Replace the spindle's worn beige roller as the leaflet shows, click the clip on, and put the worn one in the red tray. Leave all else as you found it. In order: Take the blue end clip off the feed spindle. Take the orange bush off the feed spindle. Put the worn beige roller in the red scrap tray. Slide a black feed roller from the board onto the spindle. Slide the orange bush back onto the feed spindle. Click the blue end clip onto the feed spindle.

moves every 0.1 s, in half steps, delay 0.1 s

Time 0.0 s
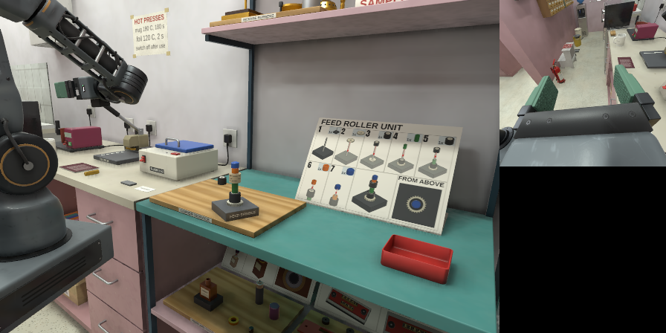C514 R381502471411506545544495589094e383457389

hold
B501500495
B505500483
B510500466
B514499449
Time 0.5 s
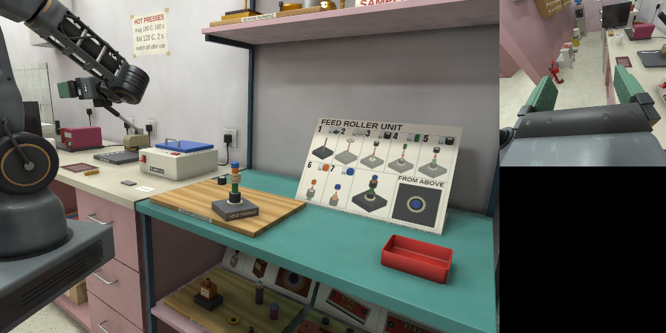C514 R384502472412506547547495588094e384457390

R502500502 B517499438
B519499432
R502500500 B520499431
B519499432
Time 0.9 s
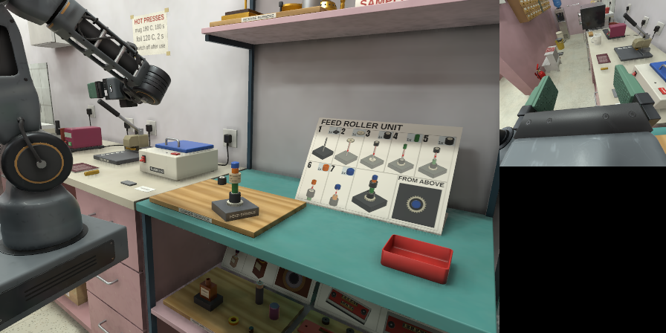C514 R406502478424506565565495576094e388457398

B517499440
B514499451
B510500467
B505500484
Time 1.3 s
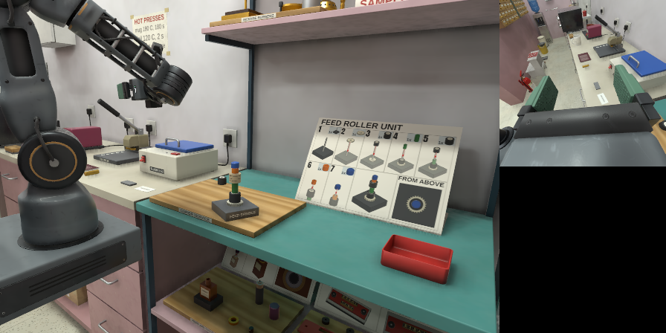C514 R423503480435506575575495566094e393457404

R498500500
hold
hold
hold
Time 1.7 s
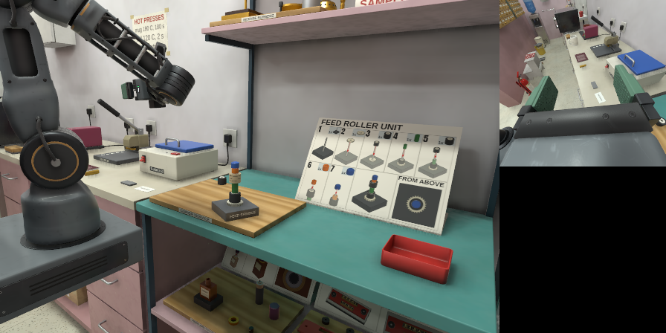C514 R423503480435506576576495565094e393457404

hold
R506504501496502501500
R513510502490504500500
R525520502484510499500
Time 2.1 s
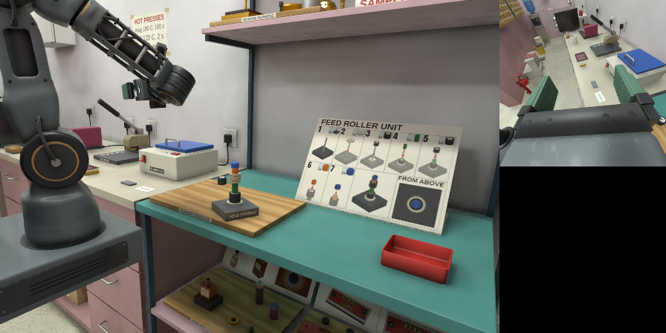C514 R424503480436507576576497565094e393457404

R533528502475514498500
R541534503471518499500
R545536502469520497500
R548536498469522497500
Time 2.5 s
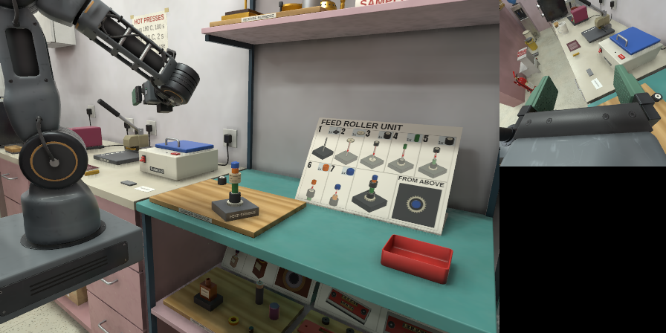C514 R431509481444522580583507556094e394457405

R550534495469522497500
R554532493471524497500
R555532490471524497500
R556532486473526497500
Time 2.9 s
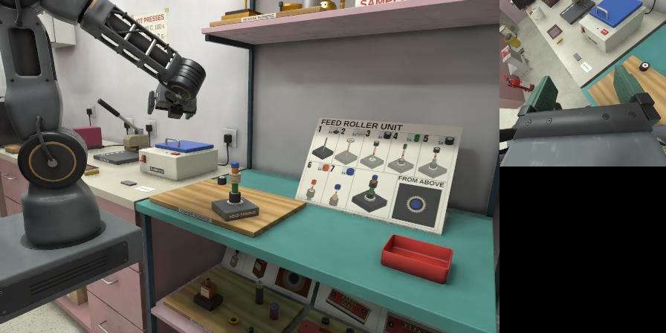C514 R442517480458541581591516539094e396457406

R560528483473528497460
R560526481475528494460
R561524479477528494460
R563522475477530494500
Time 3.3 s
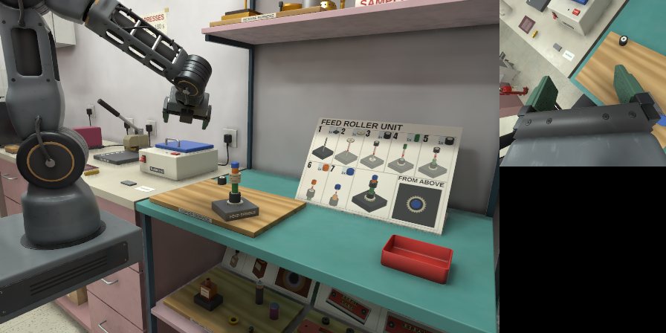C514 R455523476476558578597519516094e397457407

R564520472479530494500
R566518470481530493463
R567514468480532491500
R567510466482532491500
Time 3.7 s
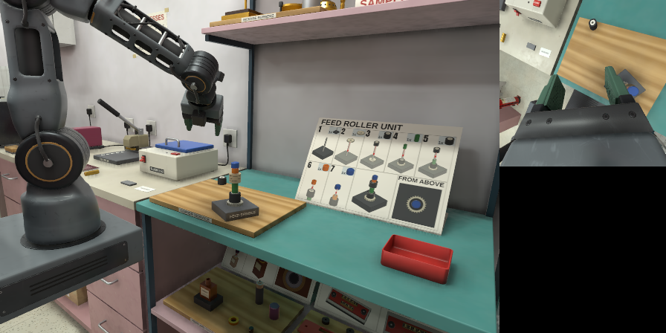C514 R469527470495570571598515492063e399457408

R567508464484534489500
R568506460484534489500
R566506460486532488500
R556520474490526490500
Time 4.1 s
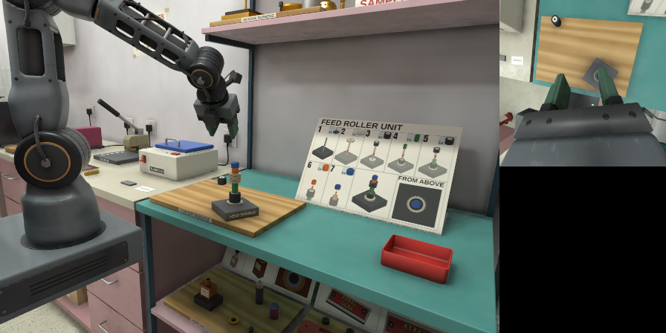C514 R484529462517577561594506467048e401457409

R541538491493518493500
R525542502
R511534506
R503518506
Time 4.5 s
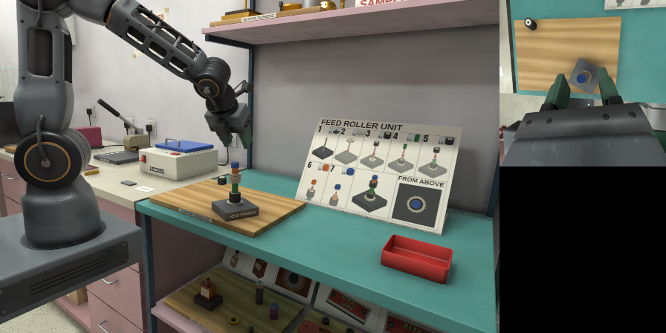C514 R491536461526579555590500457048e406457411

R498506502
R498500500
R500500500500502500500
R500500500
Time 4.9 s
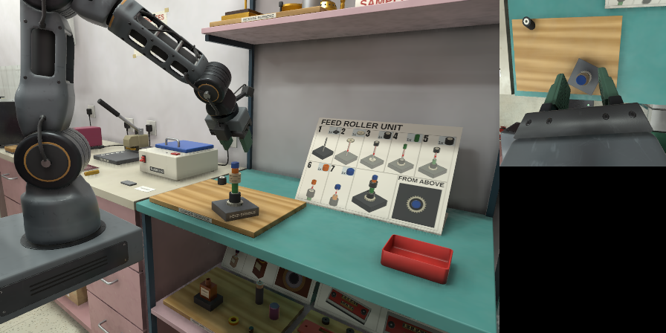C514 R491537461526579555590500457048e408457411

hold
R500500502
R499508508502498500500
R498520514504498497500
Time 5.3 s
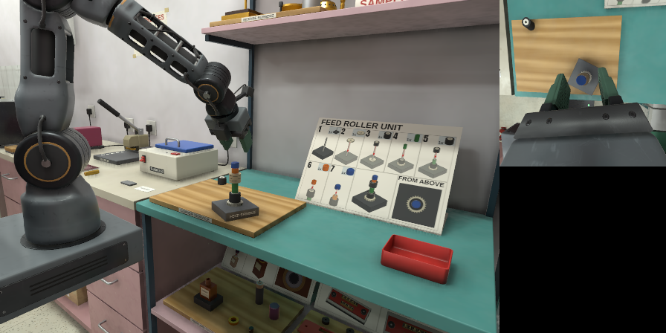C514 R491538462526579555590500457048e408457411

R497536517504498497500
R497546517502498500485
R498544511502498500500
R499532504
